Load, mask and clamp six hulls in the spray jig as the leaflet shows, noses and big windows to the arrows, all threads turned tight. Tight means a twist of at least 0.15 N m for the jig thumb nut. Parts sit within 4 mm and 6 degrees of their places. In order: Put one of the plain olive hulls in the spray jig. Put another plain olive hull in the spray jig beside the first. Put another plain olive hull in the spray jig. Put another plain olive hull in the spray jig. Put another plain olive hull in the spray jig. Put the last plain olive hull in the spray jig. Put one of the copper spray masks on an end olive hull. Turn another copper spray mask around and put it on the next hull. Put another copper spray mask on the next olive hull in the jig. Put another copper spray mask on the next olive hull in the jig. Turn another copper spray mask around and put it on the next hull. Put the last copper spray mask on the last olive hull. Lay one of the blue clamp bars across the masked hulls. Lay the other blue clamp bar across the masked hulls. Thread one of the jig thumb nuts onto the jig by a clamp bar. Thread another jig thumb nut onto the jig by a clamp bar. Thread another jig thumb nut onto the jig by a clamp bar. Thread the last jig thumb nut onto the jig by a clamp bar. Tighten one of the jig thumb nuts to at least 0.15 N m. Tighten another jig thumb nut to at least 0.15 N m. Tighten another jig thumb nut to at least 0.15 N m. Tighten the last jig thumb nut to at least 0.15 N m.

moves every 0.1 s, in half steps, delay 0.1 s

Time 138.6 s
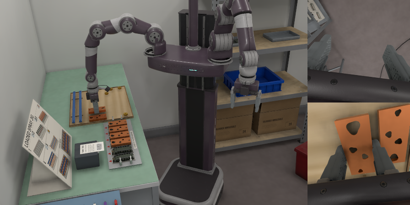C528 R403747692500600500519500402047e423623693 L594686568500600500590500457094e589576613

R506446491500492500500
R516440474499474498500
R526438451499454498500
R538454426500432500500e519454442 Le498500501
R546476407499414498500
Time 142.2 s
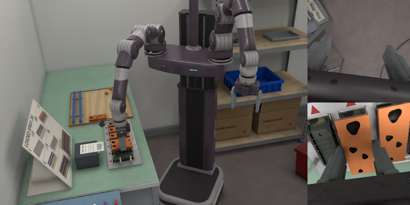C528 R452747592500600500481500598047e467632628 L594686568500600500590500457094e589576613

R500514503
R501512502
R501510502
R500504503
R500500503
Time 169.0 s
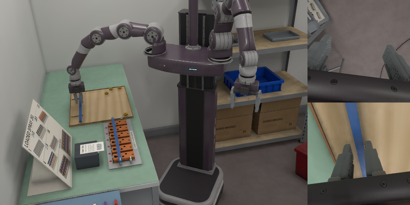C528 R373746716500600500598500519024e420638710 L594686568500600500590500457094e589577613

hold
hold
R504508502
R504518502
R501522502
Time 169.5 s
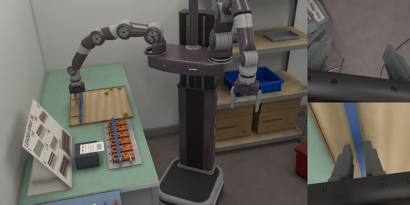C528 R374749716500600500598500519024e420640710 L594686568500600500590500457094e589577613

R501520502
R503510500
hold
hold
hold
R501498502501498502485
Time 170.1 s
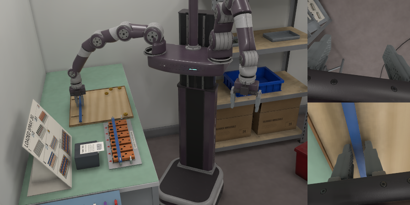C528 R374751716500600500598500519024e420643710 L594686568500600500590500457094e589577613

hold
R503498500500500500500
hold
R503496500
R503486500
R502474499
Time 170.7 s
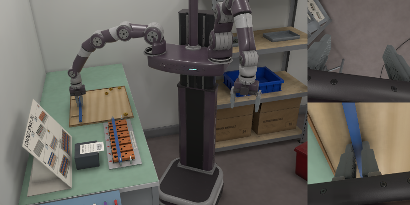C528 R374751716500600500598500519016e420643710 L594686568500600500590500457094e589577613

R503466500
R504460499
R510444490
R520430476
R540436453
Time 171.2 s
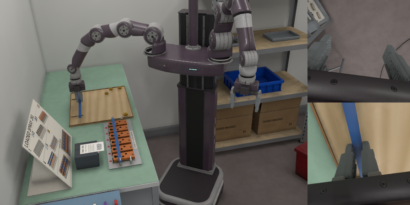C528 R374742715500600500598500519016e420632709 L594686568500600500590500457094e589577613

R557450432
R571472414
R578490404
R580496403
R580498403
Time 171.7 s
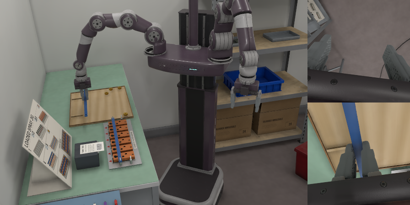C528 R390732695499600501598501519016e425614697 L594686568500600500590500457094e589577613

R582498401
R583498403
R583498403
R580498403
R580498403
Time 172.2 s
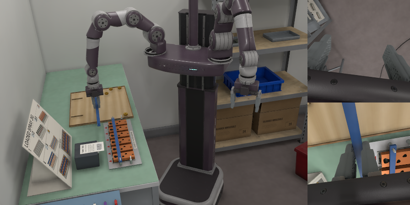C528 R412732668499600501598500519016e433608676 L594686568500600500590500457094e589577613

R580498403
R580498403
R580498403
R579498401
R577498402
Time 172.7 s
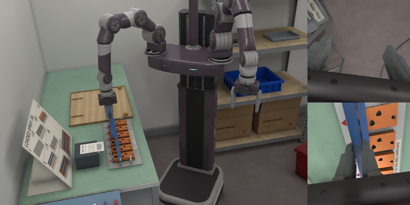C528 R433732641500600500598500519016e447607654 L594686568500600500590500457094e589577613

R575500409
R566504418
R550520439e535524450 Le499504498
R530536463
R514538485
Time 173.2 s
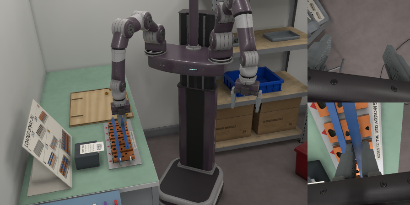C528 R453735617500600501598500519016e463613636 L594686568500600500590500457094e589577613

R505530496
R500516500
R500504503
hold
hold
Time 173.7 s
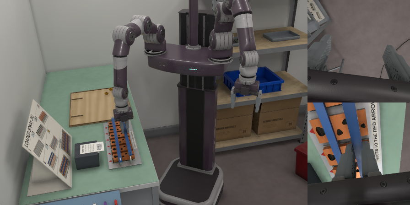C528 R454740615500600500598500519016e463617635 L594686568500600500590500457094e589577613

hold
hold
R500498503
R498498504
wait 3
R501502502
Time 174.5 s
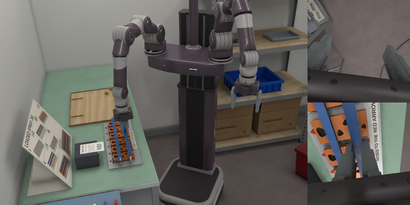C528 R453741616500600500598500519016e463617635 L594686568500600500590500457094e589577613

R503504500500502500500
R503502500
R501500502
hold
hold
hold
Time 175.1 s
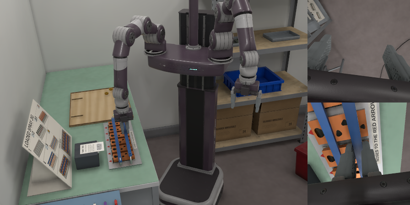C528 R454742616500600500598500518016e463618634 L594686568500600500590500457094e589577613

R498496504500498500500
hold
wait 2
R500500500
R502502499
R501506502
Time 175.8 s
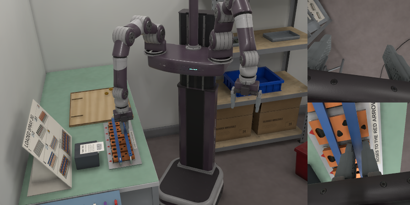C528 R453742616500600500598500519016e463618634 L594686568500600500590500457094e589577613

R500512503
R500518503
R501520502
R501518502
R501514502
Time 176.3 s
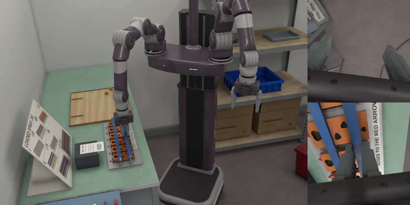C528 R454746615500600500598500519016e463622634 L594686568500600500590500457094e589577613

R500506503
hold
hold
hold
R501498502500500500510
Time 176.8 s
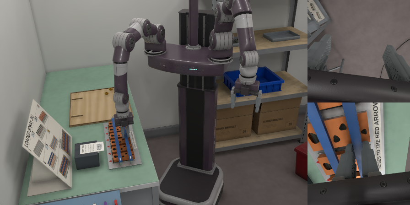C528 R454748616500600500598500519016e463624633 L594686568500600500590500457094e589577613

R501498502500500500504
hold
hold
R498494501
R498486501
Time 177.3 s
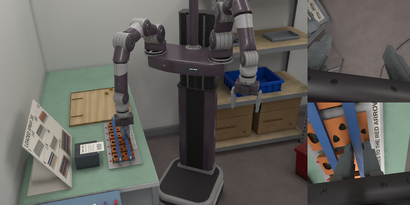C528 R454748616500600500598500519020e463624633 L594686568500600500590500457094e589577613

R500472503
R499460506
R497450520
R490442541
R484450571500498500512
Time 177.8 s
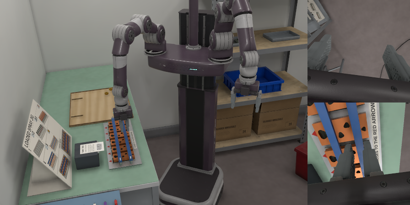C528 R453738618500600500598500519020e463616635 L594686568500600500590500457094e589577613

R478472600
R473490616500498500500
R473498623502496499500
R474498625502496499500
R473498623500496500500
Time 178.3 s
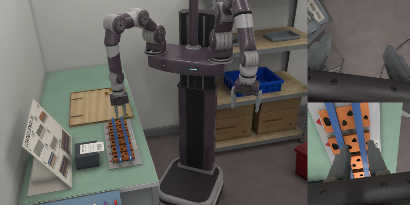C528 R446733647500600500598500522032e452606649 L594686568500600500590500457094e589577613

R473500623
R474500625503498500500
R473500623503496500500
R473500623
R475500622501496502500
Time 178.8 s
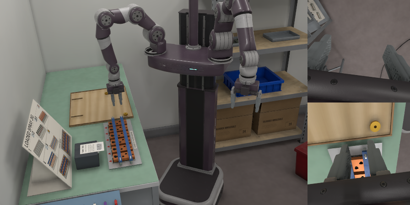C528 R438733681500600499597500525032e436606677 L594686568500600500590500457094e589577613

R475500622
R473500623503498500500
R473500623502496499500
R472500622
R469500621501498502500
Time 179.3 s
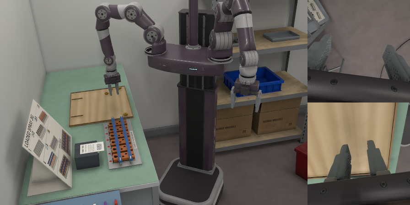C528 R430733715501600499596500528032e432606712 L594686568500600500590500457094e589577613

R472500622501496502500
R470500623
R467498625500498500500
R470500626501496502500
R475504619
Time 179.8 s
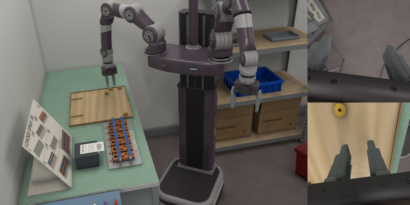C528 R421733751500600499595500531032e439609740 L594686568500600500590500457094e589577613

R477512608503498500500
R481530586
R488552555503498500500
R494558529
R498546511
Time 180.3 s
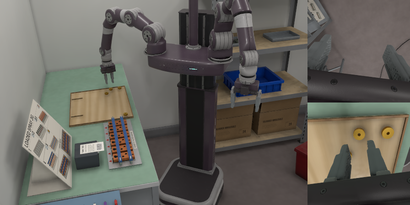C528 R416743771500600500595500533032e440624750 L594686568500600500590500457094e589577613

R501526502
R502510499
R502500499500500500500
hold
hold
R501508502 Le499506506
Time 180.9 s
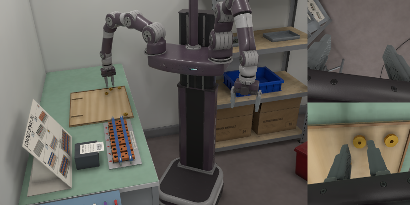C528 R416746771500600500595500533032e440627751 L594686568500600500590500457094e589577613

R502518503
R502522503
R501524502
R502522499
R502518499
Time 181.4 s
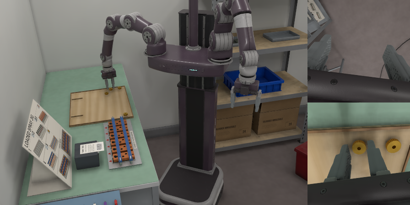C528 R416751772500600500595500533032e440632751 L594686568500600500590500457094e589577614

hold
R502502499
R502498499
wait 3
R502498499
R503498498
hold
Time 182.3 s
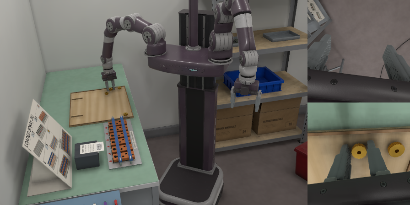C528 R416754772500600500595500533032e440634751 L594686568500600500590500457094e589578614

hold
R502498499500500500484
hold
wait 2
R500496500
R500484500
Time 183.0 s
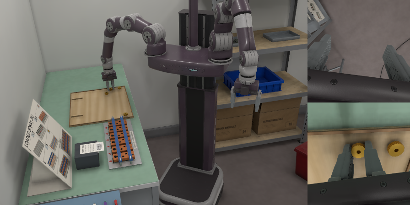C528 R417754772500600500595500533023e440634751 L594686568500600500590500457094e589578614

R502472499500500500490
R503466498
R502462499
R501450494500498500500
R503438483500494500500
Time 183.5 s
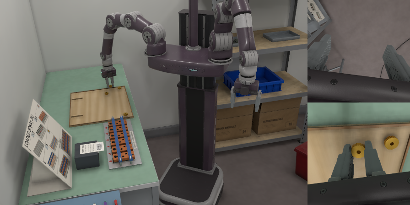C528 R417747772500600500595500533023e440628751 L594686568500600500590500457094e589577614

R507434458500484500500
R511440430500472500500
R514462401499460498500
R516482379497452500500
R519494373497450500500
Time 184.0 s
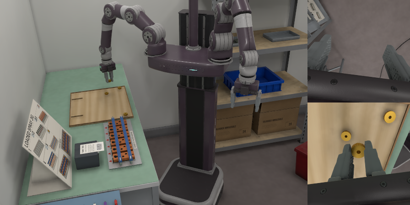C528 R419732757500600501586500551023e440610741 L594686568500600500590500457094e589577614

R519498373497450500500
R519500373497448500500
R520500374500448500500
R519498373500450500500e491496398 Le500498500
R517498374500450500500e509498390 Le500498500
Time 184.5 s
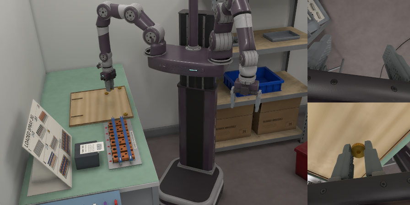C528 R424732722500600500552500585023e433606719 L594686568500600500590500457094e589577614

R516498375500450500500e521500389 Le500498500
R519498375499448498500e523500389 Le502498499
R517498377499448498500e520498387
R515498378500450500500e522500390
R514498383498452501500e517502394 Le500502503
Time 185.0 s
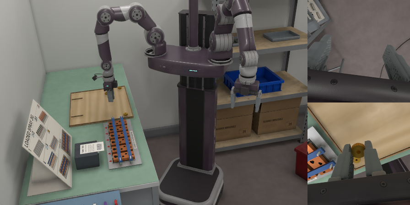C528 R429732687500600500507500600023e436605688 L594686568500600500590500457094e589577613

R513504395500458500500e516506407
R508520423500470500500e511524433
R506538454498480501500e503538456
R502540479498490501500e502542479 Le500502503
R499532496e501534494 Le500498500
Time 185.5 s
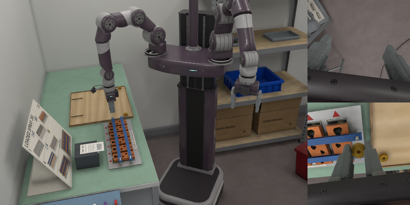C528 R432736662500600500473500596023e439610666 L594686568500600500590500457094e589577614

R501518502e500520500 Le500498497
hold
hold
hold
hold
hold
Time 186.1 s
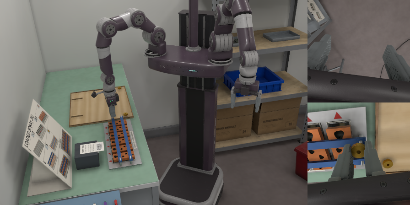C528 R432741661500600500472500596023e440615666 L594686568500600500590500457094e589577614

R500498503
hold
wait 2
R499504506
R499510508
R500512507
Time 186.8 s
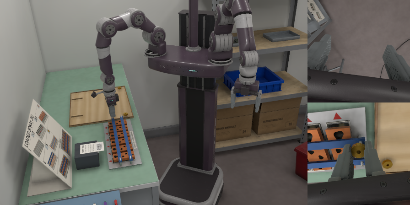C528 R432742662500600500472500596023e439616666 L594686568500600500590500457094e589577614

R501512502
R501514502e503516500 Le500498500
R501512502e502514503
Re504508502
R501500502
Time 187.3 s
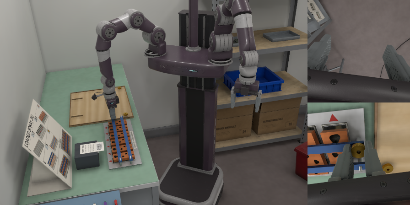C528 R432745662500600500472500596023e438619666 L594686568500600500590500457094e589577614

hold
hold
R501500502500546500500
R501500502500592500500
R501500502500606500500e492502496 Le500500500
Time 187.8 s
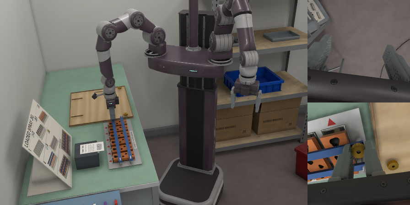C528 R432745662500600500496500600023e439619666 L594686568500600500590500457094e589577614

R500500503500606500500e488500494
R500500503500608500500e488500494
R501500504500608500500e485500493 Le500500497
R501500504498608501500e485500493 Le500502500
R501500504498608501500e490500497
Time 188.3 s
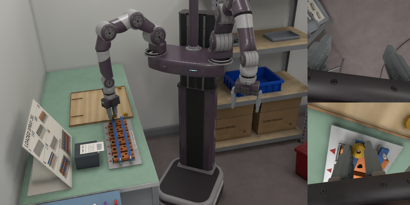C528 R432746662500600500589500546023e437619665 L594686567500600500590500457094e589577613

R501500504500608500500e489500495 Le500502500
R502500503500608500500e489502495 Le500504500
R504500505500608500500
R504500505500606500500
R504500505502606499500e494502499 Le499502498
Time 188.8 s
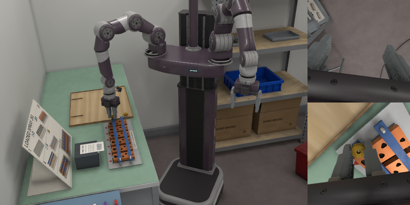C528 R431746662499600500590500456023e436619665 L594686568500600500590500457094e589577614

R504500505502608499500
R504500505500608500500e496500498 Le499502498
R505500504500608500500
R505500504502608499500
R505500504500608500500e496502498 Le500502500
